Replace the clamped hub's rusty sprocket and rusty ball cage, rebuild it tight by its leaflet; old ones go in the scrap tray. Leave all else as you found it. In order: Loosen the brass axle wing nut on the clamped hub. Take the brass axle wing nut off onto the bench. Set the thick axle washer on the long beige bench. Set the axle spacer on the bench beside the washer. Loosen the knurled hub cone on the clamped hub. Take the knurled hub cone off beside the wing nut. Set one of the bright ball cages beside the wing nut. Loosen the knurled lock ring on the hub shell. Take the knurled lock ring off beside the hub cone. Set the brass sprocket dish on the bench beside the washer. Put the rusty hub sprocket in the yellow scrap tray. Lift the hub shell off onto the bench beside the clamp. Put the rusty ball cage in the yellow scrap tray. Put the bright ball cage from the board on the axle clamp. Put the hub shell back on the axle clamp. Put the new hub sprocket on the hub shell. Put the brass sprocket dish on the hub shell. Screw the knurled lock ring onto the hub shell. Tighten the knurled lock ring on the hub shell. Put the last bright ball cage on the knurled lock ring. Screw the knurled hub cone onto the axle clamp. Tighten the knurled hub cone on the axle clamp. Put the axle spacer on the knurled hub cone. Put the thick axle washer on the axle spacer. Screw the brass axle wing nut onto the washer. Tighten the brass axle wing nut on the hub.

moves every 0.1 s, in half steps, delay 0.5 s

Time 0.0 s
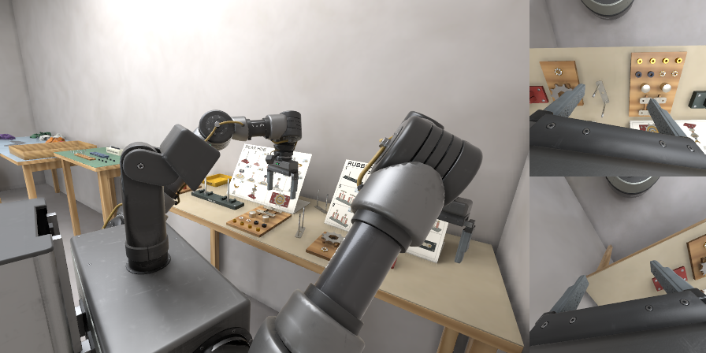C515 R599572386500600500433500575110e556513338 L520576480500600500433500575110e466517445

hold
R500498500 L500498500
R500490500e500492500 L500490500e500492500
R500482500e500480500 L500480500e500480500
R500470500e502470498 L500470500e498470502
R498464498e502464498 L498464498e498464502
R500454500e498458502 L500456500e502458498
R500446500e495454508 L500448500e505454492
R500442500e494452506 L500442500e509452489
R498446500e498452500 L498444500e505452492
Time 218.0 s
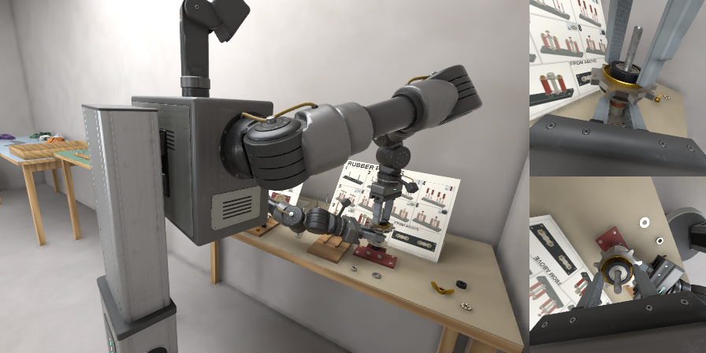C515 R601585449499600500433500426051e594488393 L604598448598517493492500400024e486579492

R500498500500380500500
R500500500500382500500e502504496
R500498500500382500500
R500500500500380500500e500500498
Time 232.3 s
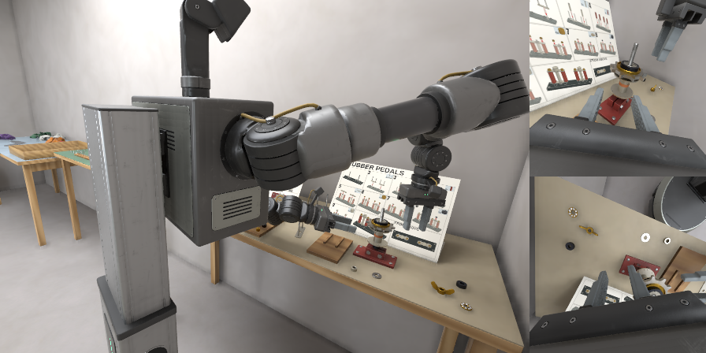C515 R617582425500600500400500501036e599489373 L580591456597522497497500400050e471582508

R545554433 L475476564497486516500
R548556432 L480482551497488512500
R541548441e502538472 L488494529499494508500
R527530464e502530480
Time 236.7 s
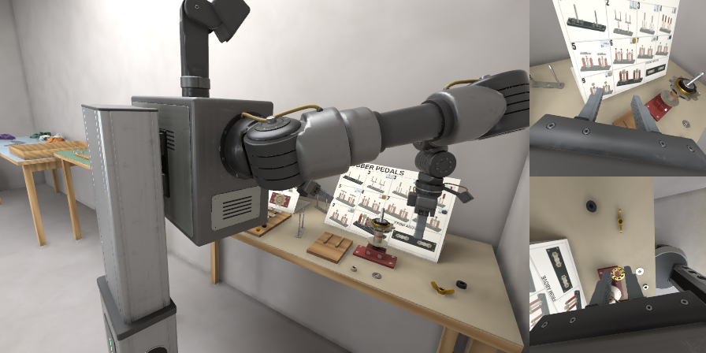C515 R615580428500600499461499408024e599489375 L567579490585549520523500403050e462583514

R486522521502480500500
R496526506502492500500
hold
hold
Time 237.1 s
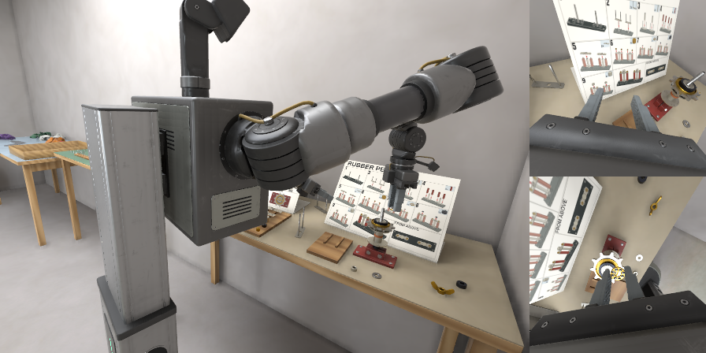C515 R604569443500600499508499400024e594481385 L567579490585549520523500403050e462583514

hold
hold
hold
hold
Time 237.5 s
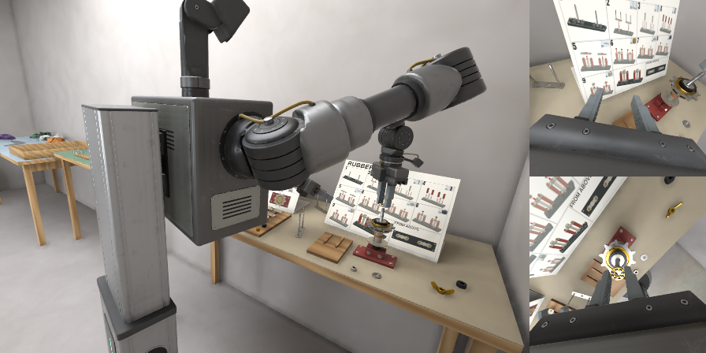C515 R600570449500600500527500404024e593481390 L567579490585549519523500403050e462583514

hold
hold
R500502500
R504504502
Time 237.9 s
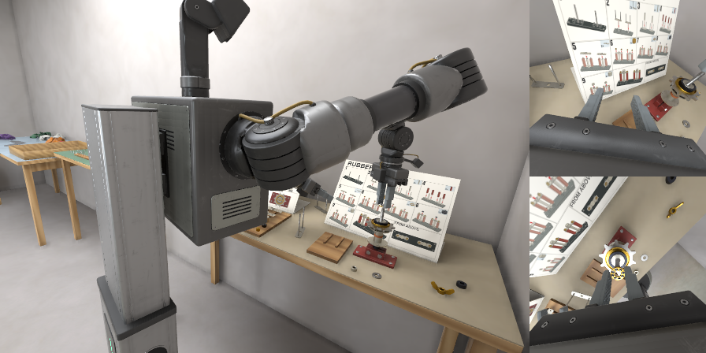C515 R600570449500600500527500404024e593482390 L567579490585549519522500403050e462583514

R506506502
R504506500
R500506500
R498506500
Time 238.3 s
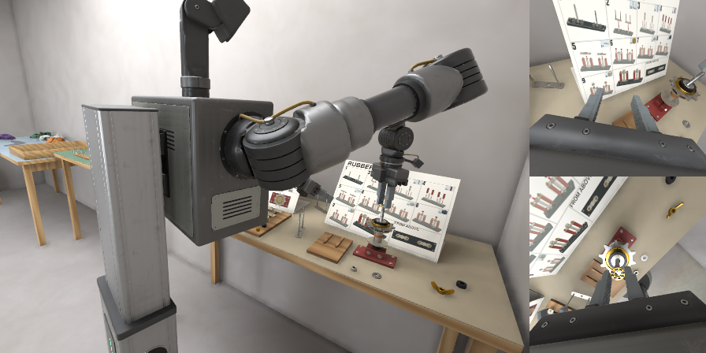C515 R600570448500600500527500404024e593482390 L567579490585549519522500403050e462583514

R498506500
R500508500
R500510500
R500510500
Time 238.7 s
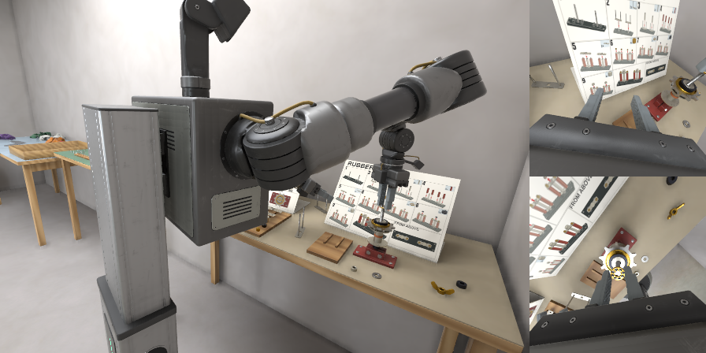C515 R601572449500600500527500404024e593482391 L567579490585549519523500403050e462583514

hold
R500502500
hold
hold
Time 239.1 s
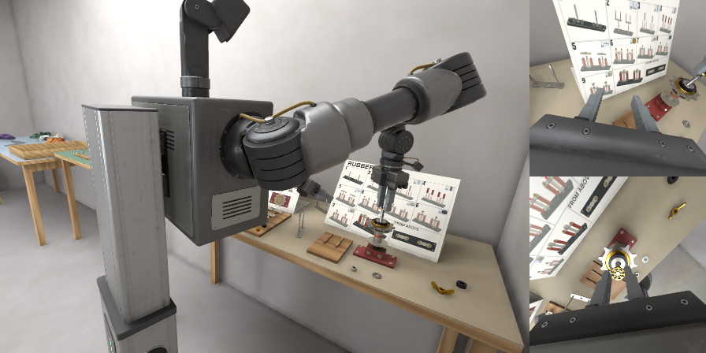C515 R601573449500600500527500404024e593483391 L567579490585549519522500403050e462583514

R498516500
R498530500
R500536498e503516508
R500530500
R500522500
R498514500
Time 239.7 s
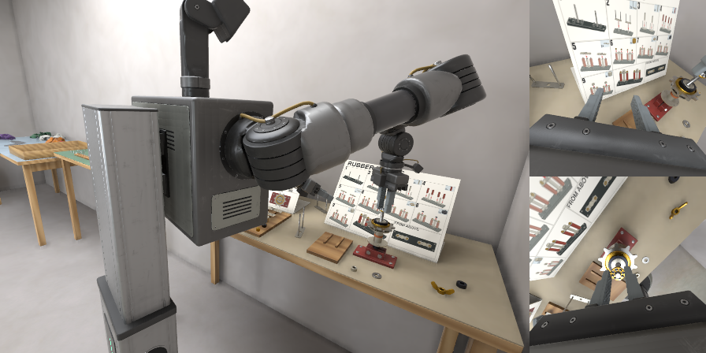C515 R601574449500600500527500404024e594484391 L567579490585549519522500403050e462583514

R500508500
R500506500
R500504500
hold
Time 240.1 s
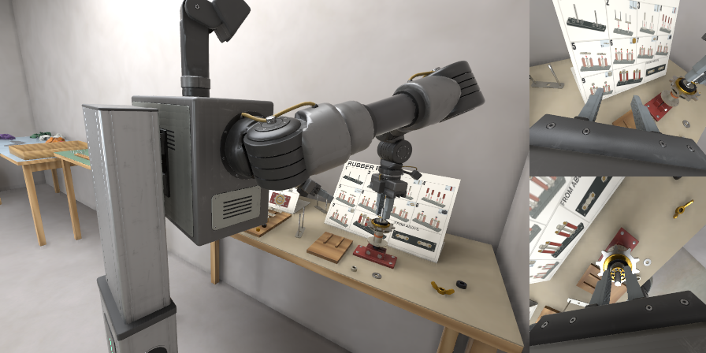C515 R601581449500600500527500404024e594487392 L567579490585549519522500403050e462582514

hold
R500500500
hold
hold
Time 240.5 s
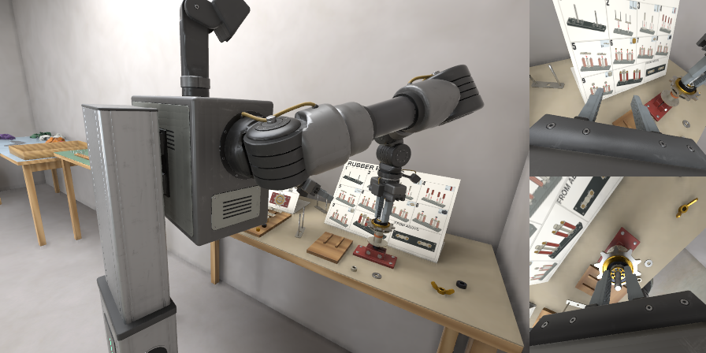C515 R601583449500600500527500404024e595489392 L567579490585549519522500403050e462582514

hold
R500500500500500500511
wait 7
R500492500
R500468500
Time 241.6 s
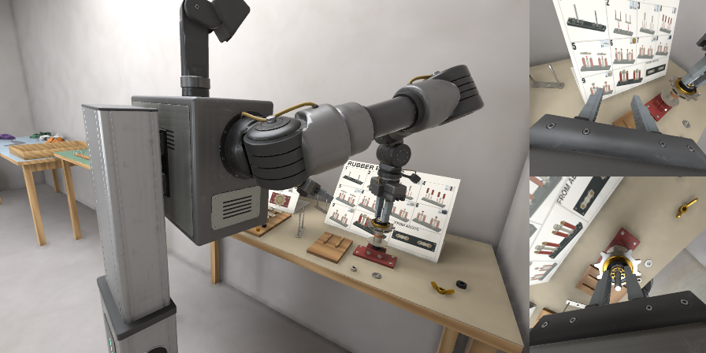C515 R601583449500600500527500404024e595489392 L567579490585549519522500403050e462582514

R502440498
R509418493500496500500
R522428482500484500500
R547474466498468500500
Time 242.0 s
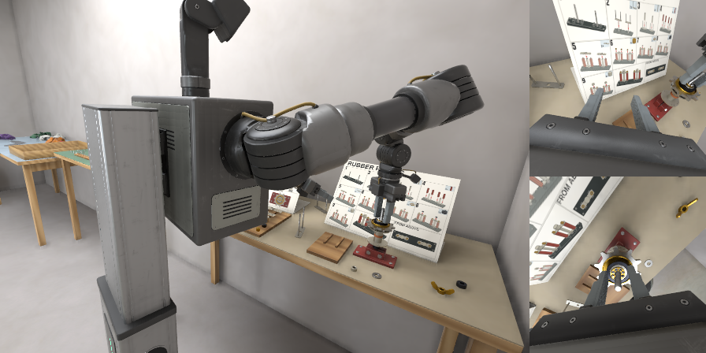C515 R601583449500600500527500404035e595489392 L567579490585549519522500403050e462582514

R572526450498454502500
R589564441500444502500e525540466
R591580439500442500500e531562464
R589586437500440498500e531574468
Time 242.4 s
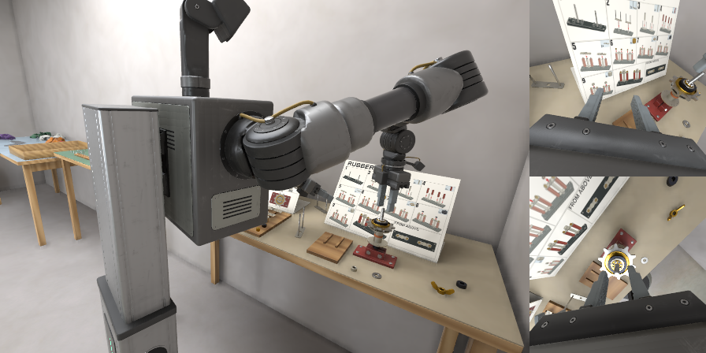C515 R603569447500600500531500405035e593480389 L567579490585549519522500403050e462582514

R587584437500440498500e526576472
R589584437500440500500e522582480
R589584439500442500500e517584487
R587584439500442498500e510582499
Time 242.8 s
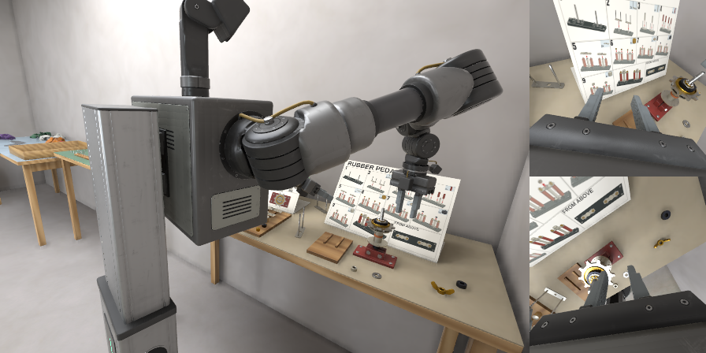C515 R617576438499600500559500419035e595483385 L567579490585549519523500403050e462582514

R579576446500448498500e503574512
R559558459500458498500e499562516
R540538473500472498500
R519516489
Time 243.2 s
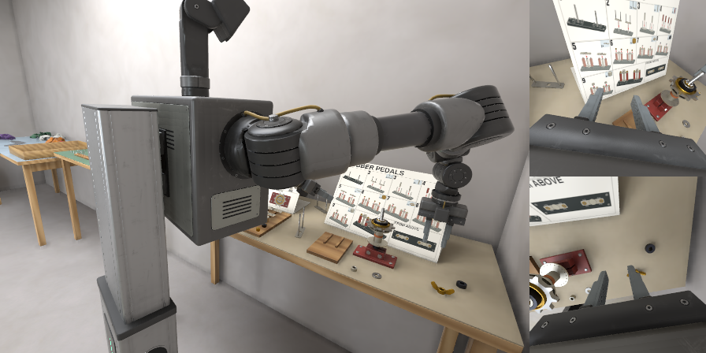C515 R635593425499600499586500449035e601499379 L567579490585549520523500403050e462582514

R504504496500496500500
hold
hold
R500500502
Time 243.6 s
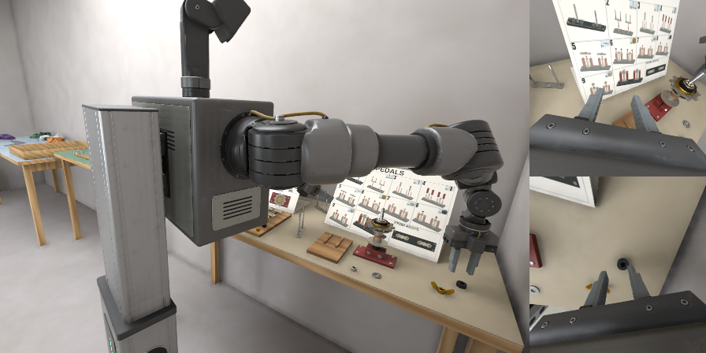C515 R650608415500600500598500481035e602516382 L567579490585549520523500403050e462583513

hold
hold
hold
R500518502
R502536504
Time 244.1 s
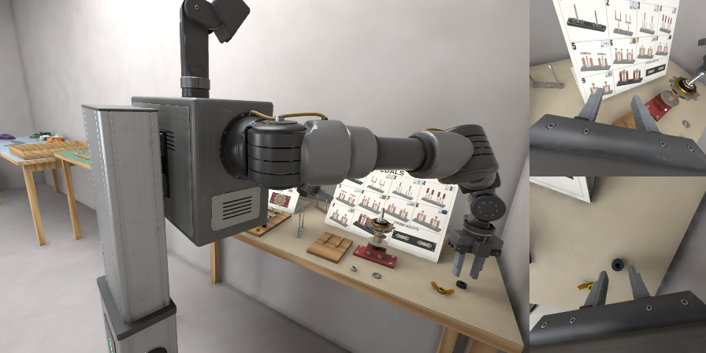C515 R650608414500600500599500483035e602516382 L567579490585549519523500403050e462583513

R502546502
R502540502
R500526500
hold
hold
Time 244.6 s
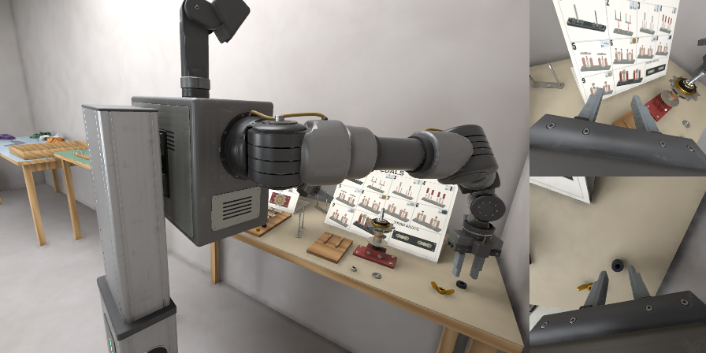C515 R651609415500600500599500483035e602517383 L567579490585549519522500403050e462583513

R498498500500500500478
hold
R500500500
hold
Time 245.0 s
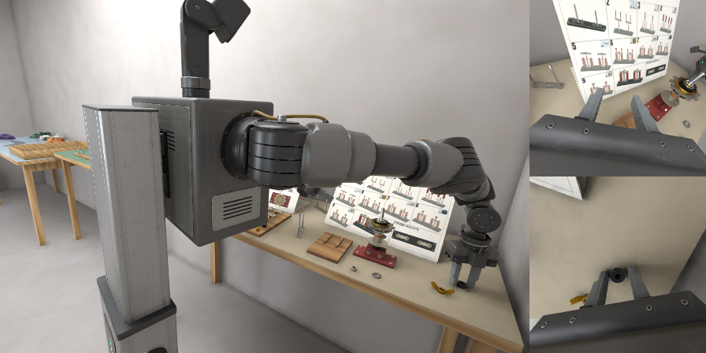C515 R651617415500600499599500483035e601523386 L567579490585549520523500403050e462583513

hold
hold
R498476500500498500500
R492450505500494500500
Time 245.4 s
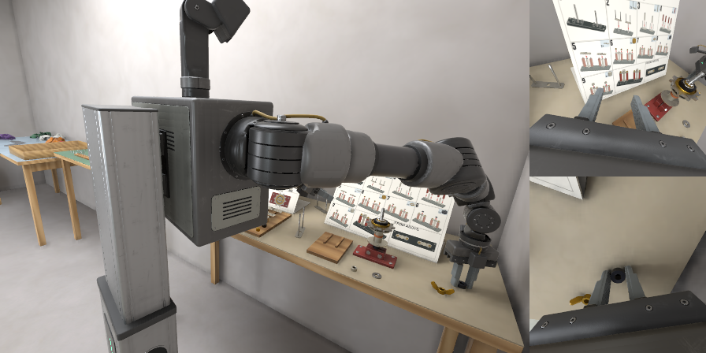C515 R651617415500600499599500483024e601523386 L567579490585549519522500403050e462583513

R472432518502476500500
R449428532500456500500
R428422548500438500500
R417420558500428500500
R411420561500422502500
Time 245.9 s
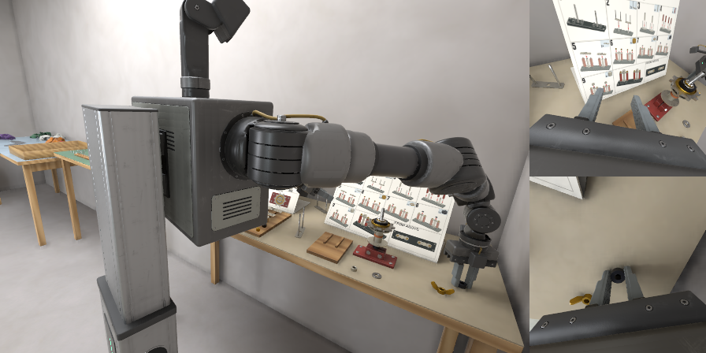C515 R651616415500600499599500484024e601522385 L567579490585549519523500403050e462583513

R411420559500422502500
R409418561500420502500
R409418561500420502500
R409420561498420502500
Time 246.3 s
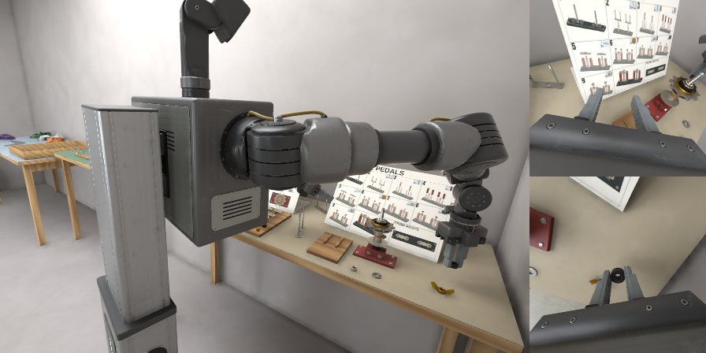C515 R640600422501600500599499517024e602505379 L567579490585549519522500403050e462583513

R413422559498422500500
R421432554500430500500
R434450545500444502500
R456486529500462502500
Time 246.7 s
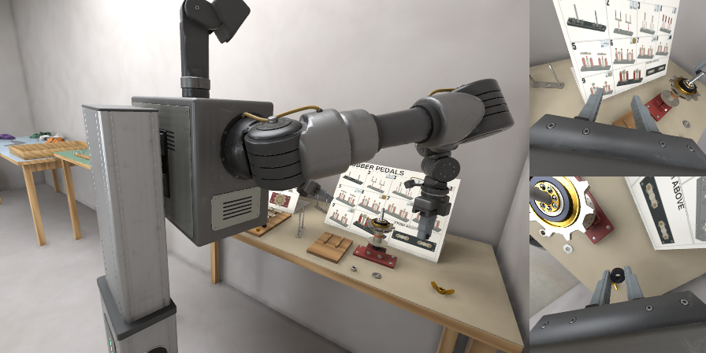C515 R622584434501600500575499566024e598490382 L567579490585549520523500403050e462583513

R477516516500478502500
R491524507
hold
hold
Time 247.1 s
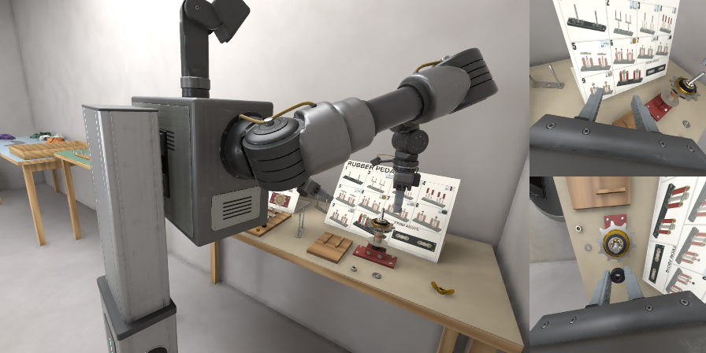C515 R605569445501600500533500594024e592479388 L567579490585549519523500403050e462583513

L498498500
hold
hold
hold
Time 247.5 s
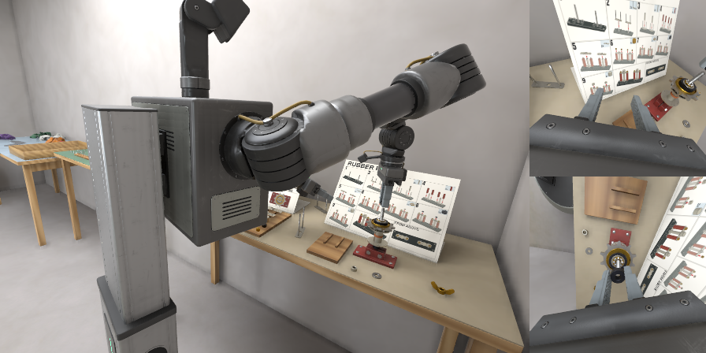C515 R601570449500600500520500598024e592480391 L567579490585549519522500403050e462583513

hold
hold
R498502500
R498506500
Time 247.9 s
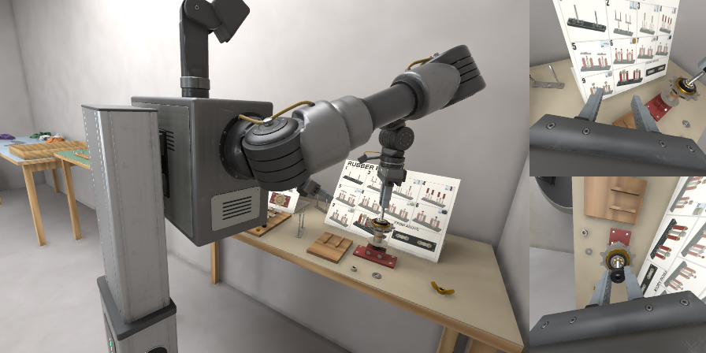C515 R601570449500600500520500598024e592480391 L567579490585549519522500403050e462583513

R498508500
R498506500
R498506500
R500506500
R500508500
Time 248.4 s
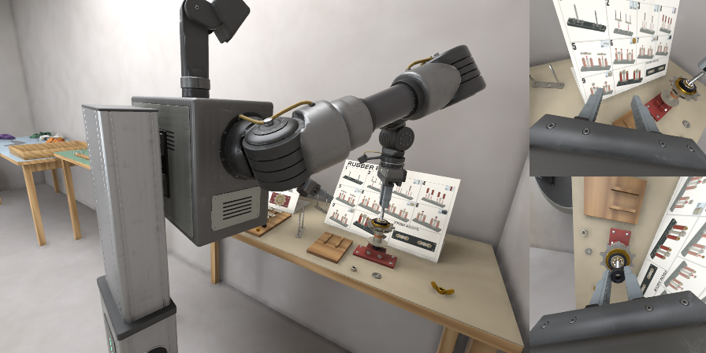C515 R601571449500600500520500598024e592481391 L567579490585549519523500403050e462583513

R500510500
R500512500
R500508500
hold
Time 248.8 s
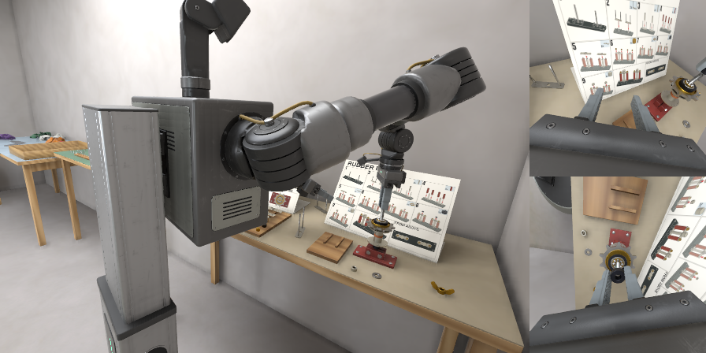C515 R600572449500600500520500598024e593481391 L567579490585549519522500403050e462583513

hold
R500516500
R500530500
R500530498
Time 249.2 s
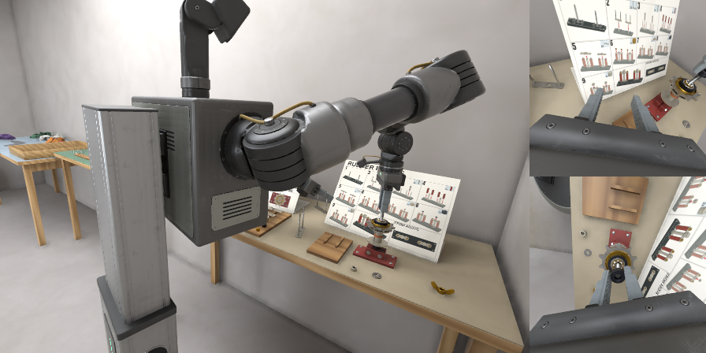C515 R601574449500600500520500598024e593483391 L567579490585549519523500403050e462583513

R500516500
R500508500
R498506500
hold
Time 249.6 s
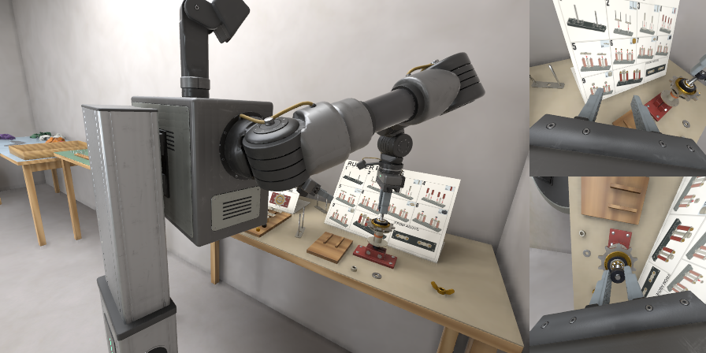C515 R601577449500600500520500598024e594485392 L567579490585549519522500403050e462583513

hold
hold
hold
R500500500500542500500
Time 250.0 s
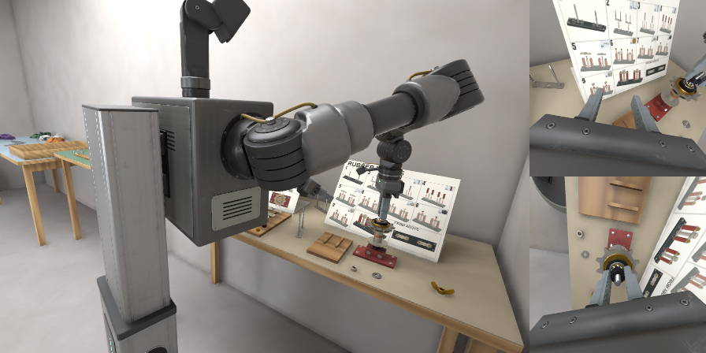C515 R601580449500600500520500598024e594486392 L567579490585549519523500403050e462583513

R500500500500586500500
R500500500500612500500
R500500498500614500500e506514498
R498500498500614500500
R498500498500614500500
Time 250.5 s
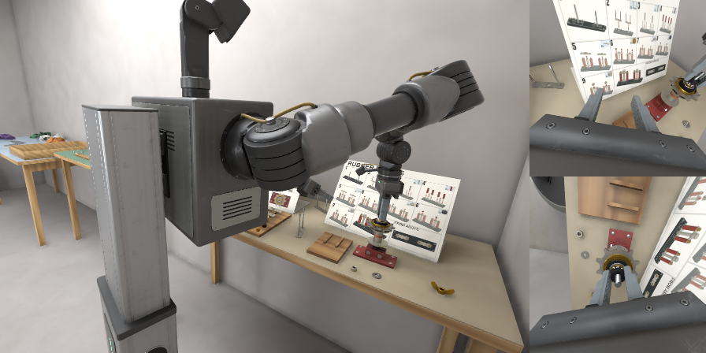C515 R601580449500600500521500598024e594487392 L567579490585549519523500403050e462583513

R498500498500614500500e502504498
R496500498500614500500
R496500498500612500500e498494502
R496500498500614500500
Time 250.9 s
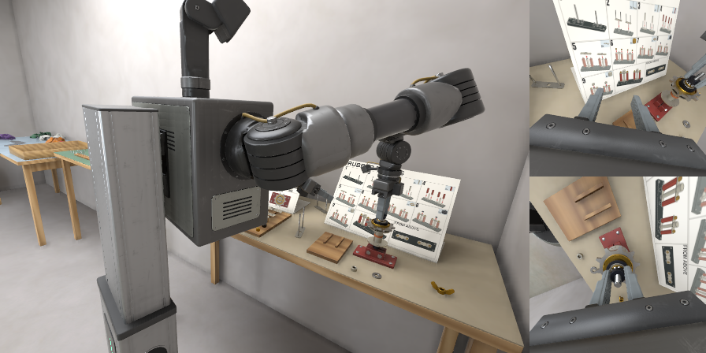C515 R601581449500600500582500557024e596490391 L567579490585549519523500403050e462582514

R494500498500612500500e500502500
R494500498500612502500e498496502
R494500498500612502500
R494500498500612502500e500500502
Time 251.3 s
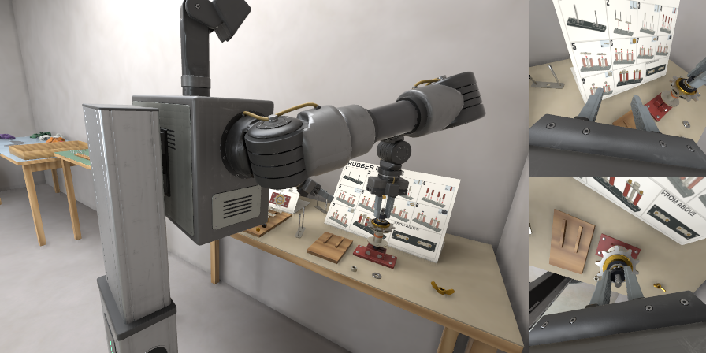C515 R601581449500600500598500481024e596491391 L567579490585549519523500403050e462582514

R494500498500614502500e500500500
R492500499500614502500
R492500499500614502500e500500500
R492500499500612502500
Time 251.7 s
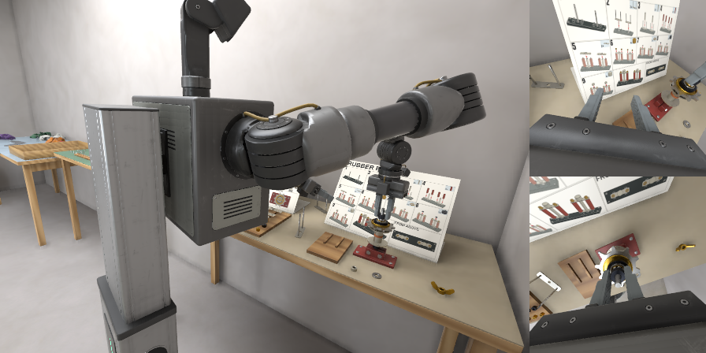C515 R601581449501600500556500417024e596491391 L567579490585549519522500403050e462583514

R492500501500612500500e498494502
R494500502500612500500e500500498
R494500502502612500500e500500500
R494500502502612500500e500498500
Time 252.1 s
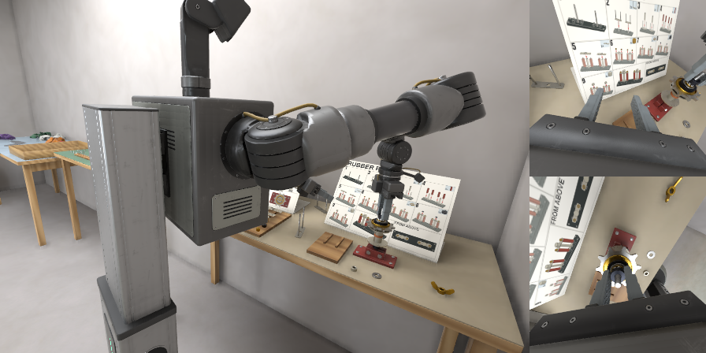C515 R601581449501600500481500402024e596492391 L567579490585549519523500403050e462583514

R494500504502614500500
R496500504500612500500e498496502
R496500504502614500500
R496500504502614500500e502506498
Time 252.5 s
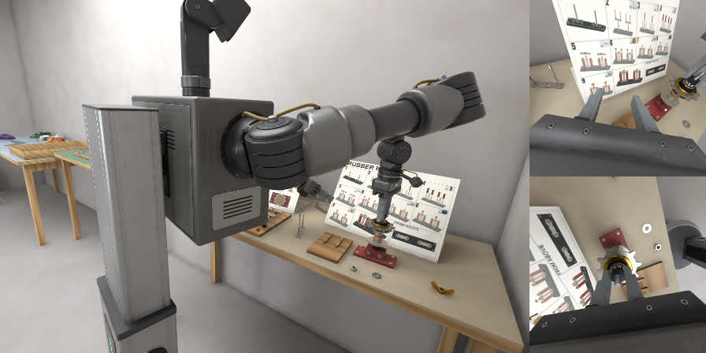C515 R601581448501600499423500437024e596491391 L567579490585549519522500403050e462582514

R498500504502612500500e502504498
R498500504500606500510e498496502
R498500502500570500500
R498500502502530500500
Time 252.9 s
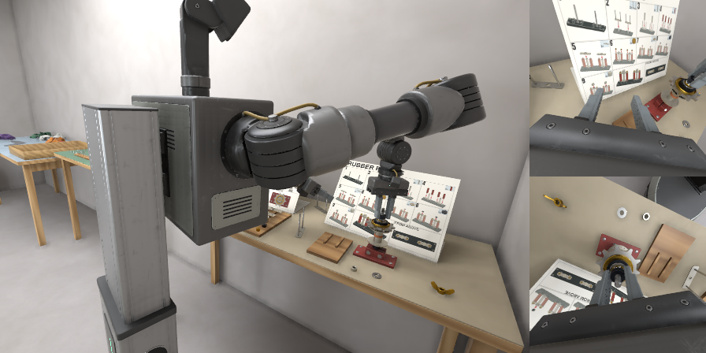C515 R601581448500600499402501520024e596491391 L567579490585549519522500403050e462582514

hold
R500500500500492500500
R500500500500452500500
R500500500500410500500e494482506
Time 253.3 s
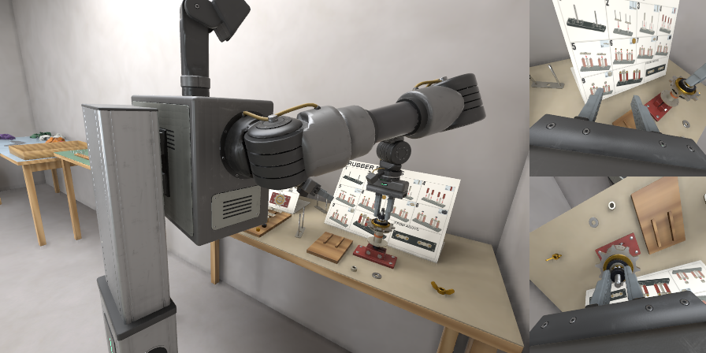C515 R601581448500600500436501576024e596492391 L567579490585549520523500403050e462582514

R500500500500386500500
R500498500500382500500
R498498500500380500500e489476509
R500500498500382500500
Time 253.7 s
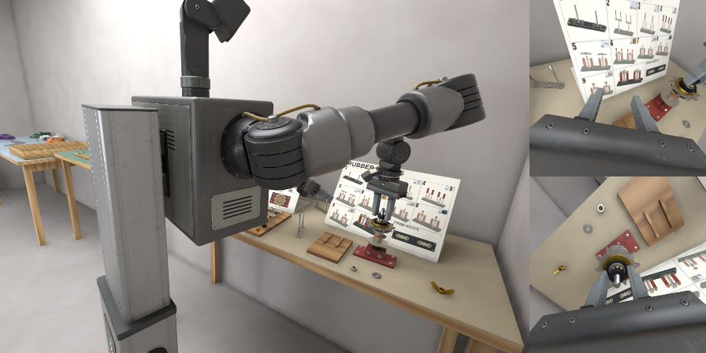C515 R601581449500600500442500582034e596492391 L567579490585549520523500403050e462583514

R500500500500382500500e496490504
R500500500500380500500
R500500500500380500500e502506500
R500500500500382498500
